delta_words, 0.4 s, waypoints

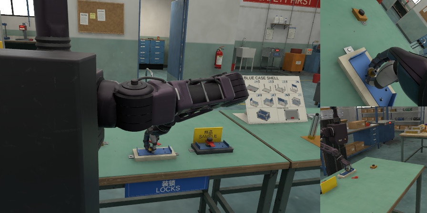R -15 472 915, 0 100 -1, -55 1 83, 21, tips 12 23 104, 20 57 105, 5 57 105, -8 36 47, -18 35 43. Base. Camera 504, 2 30 95, 100 -5 0

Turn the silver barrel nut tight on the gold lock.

R down 2 away 1 cw 37 close 15t503516495i499493498m500492497r500500500l500499501 B500500500
